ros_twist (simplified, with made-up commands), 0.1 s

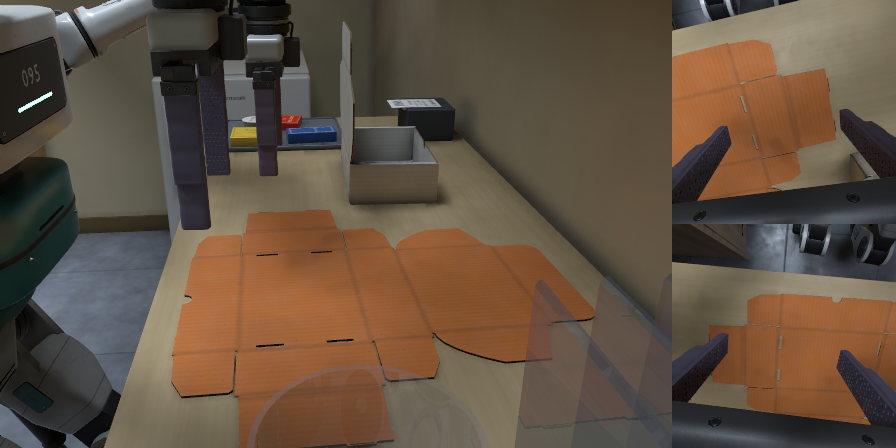R 396 -216 191, 0 0 -100, -1 100 0, 128. L 436 74 134, 0 0 -100, -1 100 0, 128. Base. Camera 503 -768 401, 3 91 -41, 100 -3 0

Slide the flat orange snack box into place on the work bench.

right_twist: {linear: {x: 0.115, y: -0.178, z: -0.120}, angular: {x: -0.01, y: -0.02, z: 0.07}}
right_gripper: {position: 0.088}
left_twist: {linear: {x: 0.016, y: 0.135, z: -0.081}, angular: {x: 0.01, y: -0.02, z: 0.14}}
left_gripper: {position: 0.088}
cmd_vel: {linear: {x: 0.000, y: 0.000}, angular: {z: 0.00}}
